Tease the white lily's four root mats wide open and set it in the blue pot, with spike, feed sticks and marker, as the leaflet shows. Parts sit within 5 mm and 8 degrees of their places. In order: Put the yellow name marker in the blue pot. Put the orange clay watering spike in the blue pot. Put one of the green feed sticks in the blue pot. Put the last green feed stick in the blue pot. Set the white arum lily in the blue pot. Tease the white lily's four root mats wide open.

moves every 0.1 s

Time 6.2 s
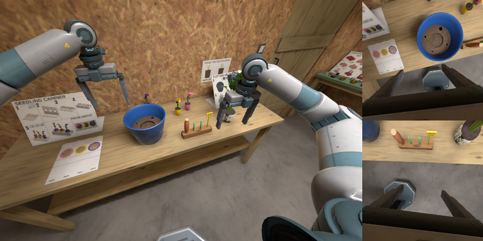C542 R561605351500600500597500523128e632573320 L422584363500600500597500523128e374543297

R499499499 L499499498
B501495495
B504484481
B508468462
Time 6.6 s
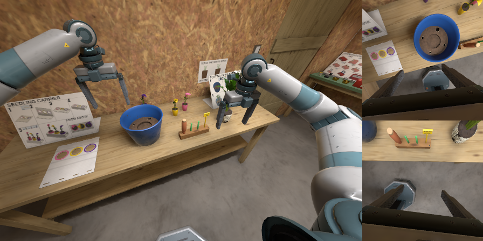C542 R562604352501600500597499523128e631573322 L423584363501600500597499523128e374543296

L507499502 B511454446
R509503502 B512445437
B513443434
B512446438
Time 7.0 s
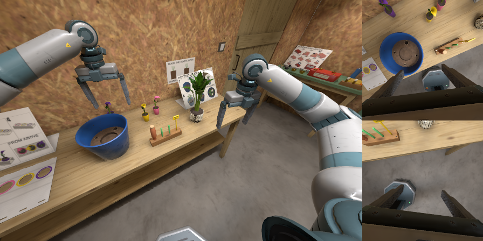C542 R561605351500600499597500523128e626573320 L422584362500600499597500523128e369543292

B510456448
L494499495 B506471464
B503487483
hold
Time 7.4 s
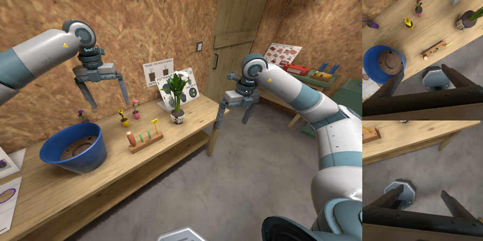C542 R560605351499600500597501523128e629573320 L421583362499600500597501523128e372543296

hold
hold
hold
hold
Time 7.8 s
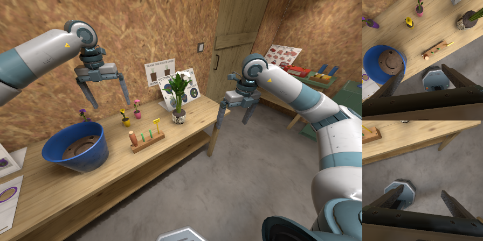C542 R561605351500600500597500523128e632573320 L423584363500600500597500523128e375543298

hold
hold
hold
hold
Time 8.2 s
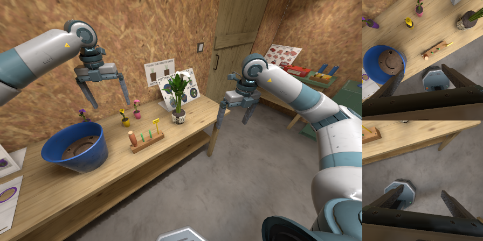C542 R561605351500600500597500523128e632573320 L422584363500600500597500523128e375543298

hold
hold
L509507504500497500460e507496505
L517517511500495500460e513489508
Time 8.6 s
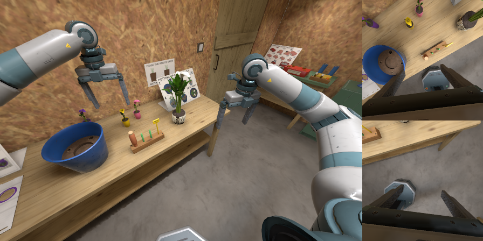C542 R561605351500600500597500523128e632573320 L423585363500600500597500524105e375543298

L529528519500491500460e523491516
L537536525500488500477e531499522
L543540528501487500500
L545544530501486500500
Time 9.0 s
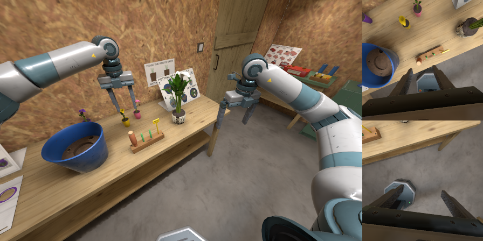C542 R561605351500600500597500523128e631573320 L435596371500600499593501536067e383541303

L545544530501486500500
L545544530501486500500
L545544530501486500500
L545544530501486500500
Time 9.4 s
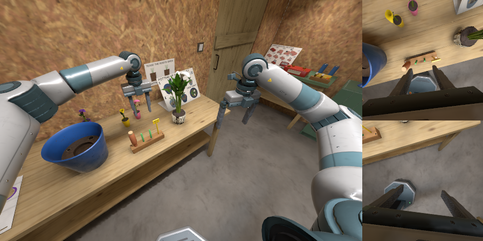C542 R561604351500600500597500523128e631573320 L450610382500600499586501550067e397548312

L541545527501487500500
L535546523501489500500
L523547514
L512546507502496499500
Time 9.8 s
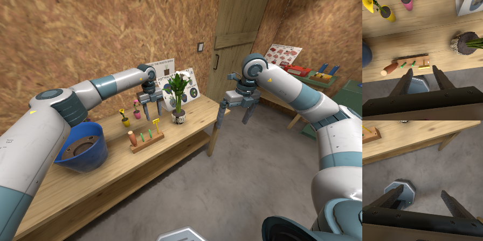C542 R561605351500600500597500523128e631573320 L460625389499600499580501560067e412556318

L504540502
L500532500
L499520499501500500500
L500511499
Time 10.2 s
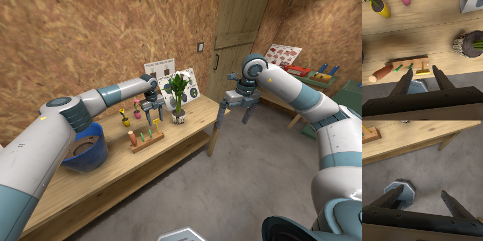C542 R561604351500600500597500523128e631573320 L461636389500600500579500561067e413563318

hold
hold
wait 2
L499499498
L499499498500500500460
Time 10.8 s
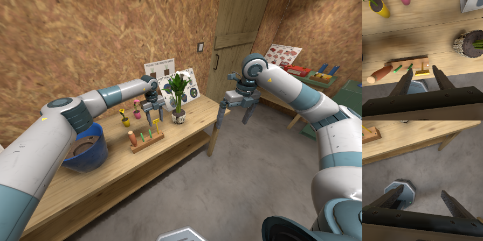C542 R561604351500600500597500523128e631573320 L461637390500600500580500561067e413564318

L499499497500500500460
L499499497500500500460
L499499497500500500490
L499499497500500500490
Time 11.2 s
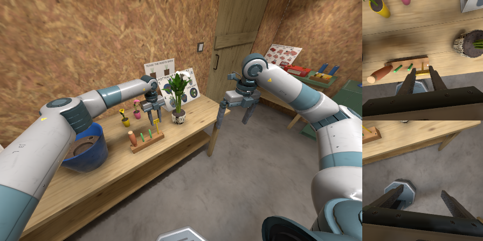C542 R561604351500600500597500523128e631573320 L461637389500600500580500561043e413564318

L499499498500500500490
L499497498
L499485498
L499470498
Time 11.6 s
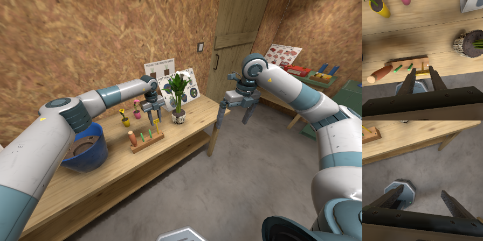C542 R561604351500600500597500523128e631573320 L461636389500600501580500561043e412563318

L498454497
L497444496
L491438493499499500500
L487434490499498500500
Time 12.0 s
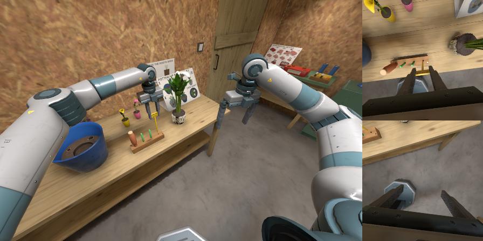C542 R561604351500600500597500523128e631573320 L460623389500600501580500561043e411554318

L481432486499497500500
L476433483500497500500
L468438478500497500500
L461445473500497500500
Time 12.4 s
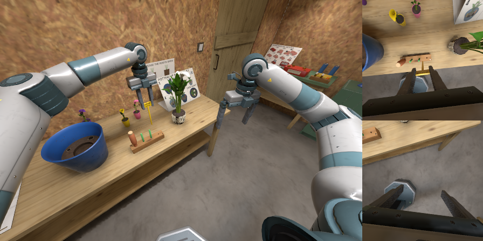C542 R561604351500600500597500523128e631573320 L453599384500600501578500563043e404543315

L453456468499496500500
L446466464499496499500
L442477461499496499500
L439485459499497500500e445494464
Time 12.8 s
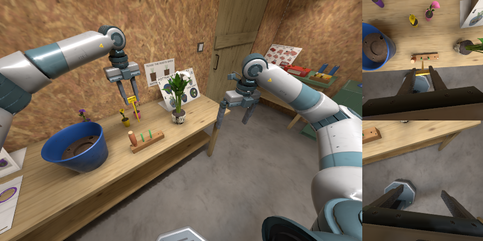C542 R561604351500600500597500523128e631573320 L438587374500600501575500566043e388537306

L438492459499497500500e446489459
L438496458499497500500e448489456
L437498458499496500500
L437500458
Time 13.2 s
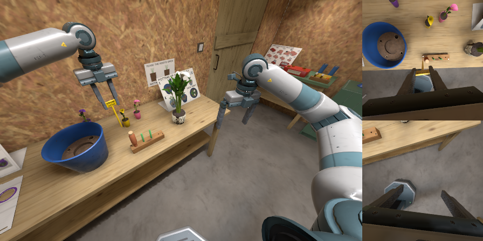C542 R561605351500600500597500523128e632573320 L418585361500600501572500569043e370534292

L437500458499497500500
L438500458499497500500
L438499458500497500500
L439499458500497500500
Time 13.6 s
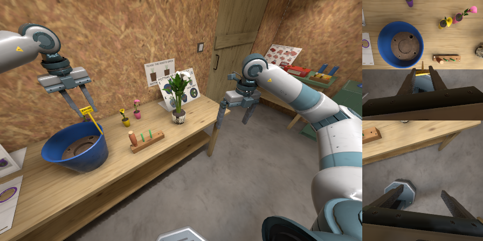C542 R561605352500600500597500523128e632573320 L398585348500600500570500571043e356536276

L438499458500497500500
L439500459499497500500e472506451
L440500460499497500500
L445499463499497500500
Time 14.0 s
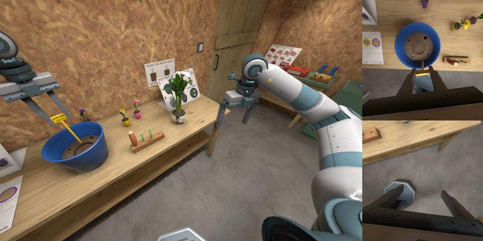C542 R561604352500600500597500523128e632573320 L379585336501600500568499574043e346539259

L455498469
L467499477500498501500
L481499486
L490499493
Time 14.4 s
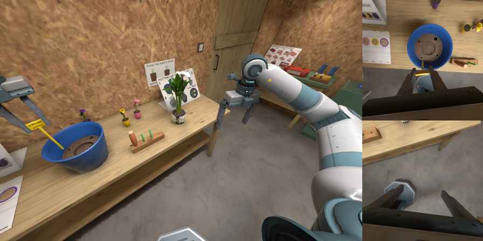C542 R561604352500600500597500523128e632573321 L366585327500600500566500575043e342541249

hold
hold
hold
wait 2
L501499498
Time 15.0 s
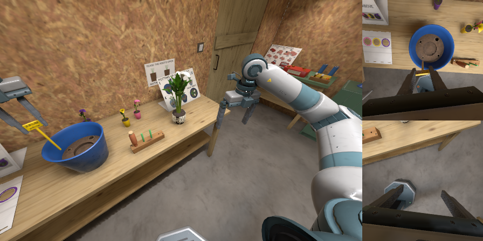C542 R561604352500600500597500523128e632573320 L365585327500600500566500575043e341541248

L501498497
hold
hold
hold
hold
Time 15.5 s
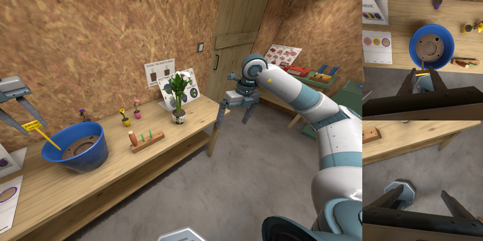C542 R561604352500600500597500523128e632573320 L365585326500600500566500575043e341541248

L501513499
L500528500
L500547500
L500556500
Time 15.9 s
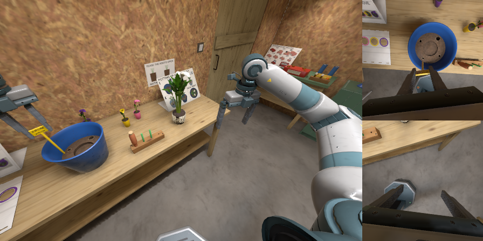C542 R561604352500600500597500523128e632573320 L365594327500600500566500575043e340544247

L500556500
L500549500e498515498
L500538499
L501530499
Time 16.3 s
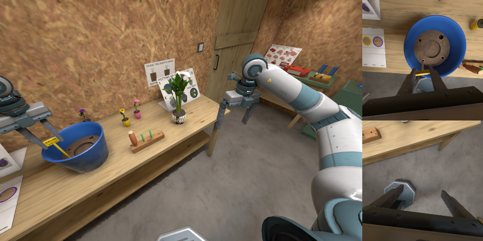C542 R561604352500600500597500523128e632573320 L365610327500600500566500575043e340550246

L501527499
L501528499
L501530499
L500528498
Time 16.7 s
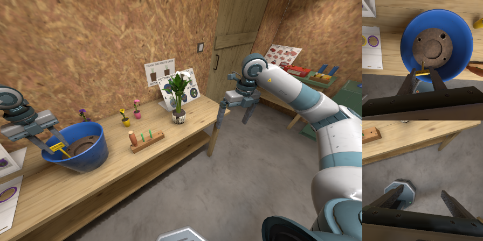C542 R561604352500600500597500523128e632573320 L365619327500600500566500575043e339553245

L500520498
hold
hold
hold
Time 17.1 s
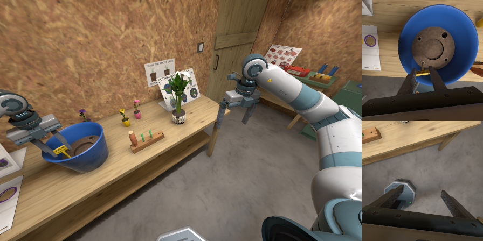C542 R561604352500600500597500523128e632573320 L365623327500600501566499575043e339555245

L500500499499500500514
hold
hold
hold
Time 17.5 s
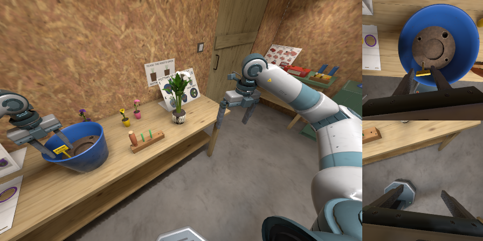C542 R561604352500600500597500523128e632573320 L365623327500600500566500575057e339555245

L501496499
L501485499
L501472499
L504456501501501500500
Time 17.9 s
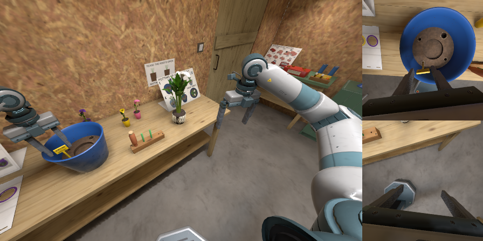C542 R561604352500600500597500523128e632573320 L365618327500600500566500575057e339554245

L509449504500502500500
L524460513500505500500
L540479522500509500500e514486537
L552499530500513500500e518492546
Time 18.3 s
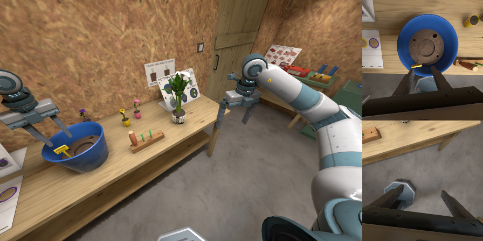C542 R561604352500600500597500523128e632573321 L373607332500600500570500571057e341550251

L557511533500515500500e521499550
L558516533500516500500e524504552
L558519532500516500500e526507551
L558520533500515500500e529506551
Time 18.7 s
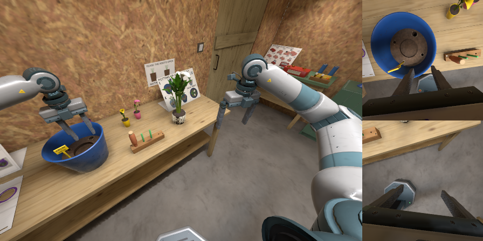C542 R561605352500600500597500523128e632573320 L391613342500600499582500558057e348549266

L558520533501515500500
L558521533501514500500
L558521532501514500500
L558521532500513500500
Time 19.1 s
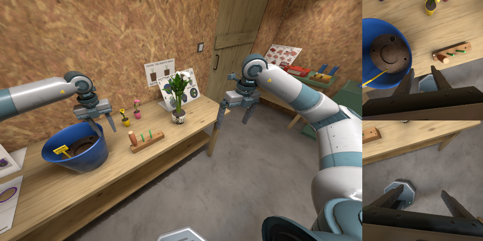C542 R561605352500600500597500523128e632573320 L410619353500600500590501544057e358552282

L557522532501513500500
L552525530501512499500
L545529525501511499500
L530536517
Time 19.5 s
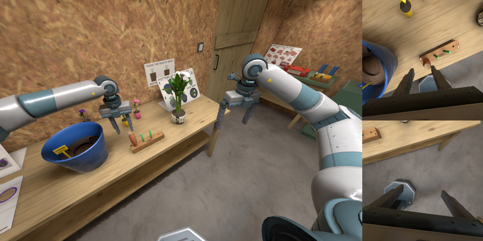C542 R561605351500600500597500523128e631573320 L426628363500600499595500532057e371556296

L517540509501504500500
L506539502
L501532500
L499520499
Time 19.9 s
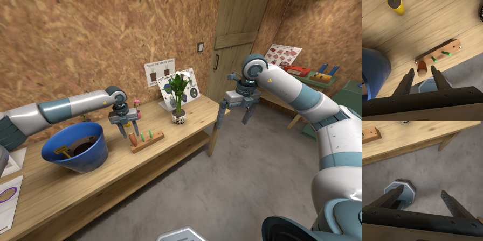C542 R561605351500600500597500523128e632573320 L429640364500600500596500529057e375563299

L499510499
hold
hold
hold
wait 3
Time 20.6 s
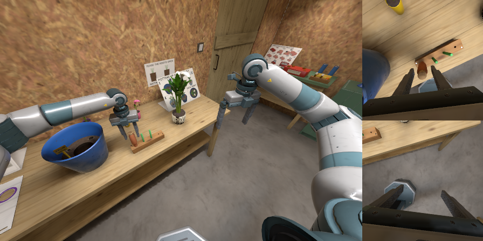C542 R561605351500600500597500523128e632573320 L429642364500600500596500530057e375565299

L499499499
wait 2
L498499499500500500460
L498499498500500500460
L498499498500500500460
L499499498500500500490
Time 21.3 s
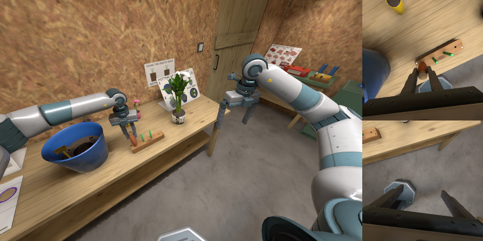C542 R561605351500600500597500523128e632573320 L428642364500600500596500529032e374565298

L499499498500500500490
L499497498500500500490
L499485498
L499471499
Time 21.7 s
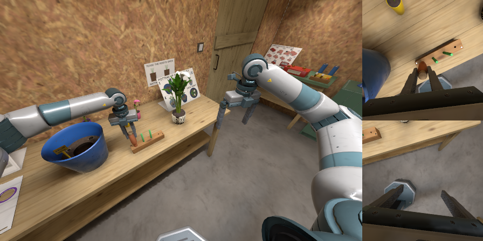C542 R561605351500600500597500523128e632573320 L428641364500600500596499529032e374564298

L497455499
Re499501501 L494446499e499470500
L485440499500499500500e496467497
L476439500500498500500e493466493
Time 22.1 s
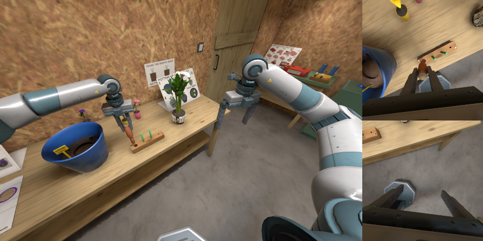C542 R561605351500600500597500523128e632573320 L426624364500600500595500530032e373556298

L466439500500496500500
L460441500500496500500
L457441501500495500500
L456442501500495500500
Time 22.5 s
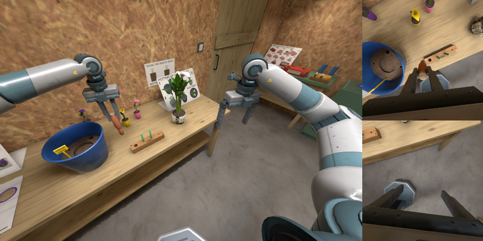C542 R561605351500600500597500523128e632573320 L413605365500600500594500534032e369546293

L453444501500495500500
L450448501500495500500
L444455501500495501500
L439464501500494501500
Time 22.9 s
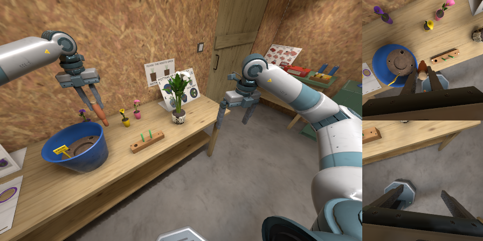C542 R561605351500600500597500523128e632573320 L397589366501600500592499540032e366539289

L434478501500494501500
L431492501500495500500
L432505501500495500500
L435512501500496501500
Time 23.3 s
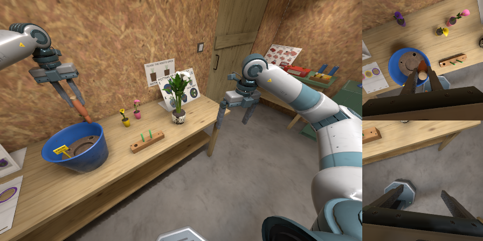C542 R561605351500600500597500523128e632573320 L376586367501600500589499545032e363537285

L447513501500496501500
L461511500
L477507500501498501500
L488503499
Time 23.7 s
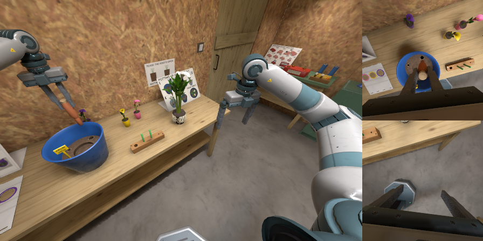C542 R561605351500600500597500523128e632573320 L363590367501600500588500548032e361540284

L495500499
hold
hold
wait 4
L502499498
